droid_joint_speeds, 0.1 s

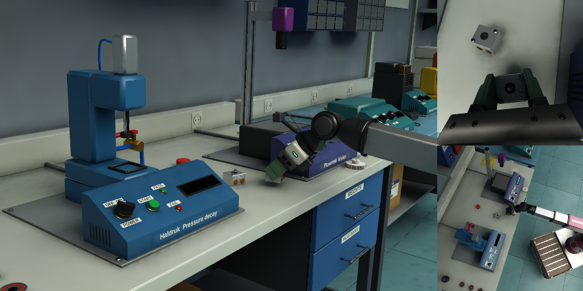R joints 36 97 111 151 12 -53 162, 709 -513 35, 67 -27 -70, -37 -93 0, 43. Camera 860 715 395, 0 -97 -24, -100 0 2

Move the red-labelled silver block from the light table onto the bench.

[0.00, 0.00, 0.000, 0.000, 0.00, 0.00, 0.00, 0.64]
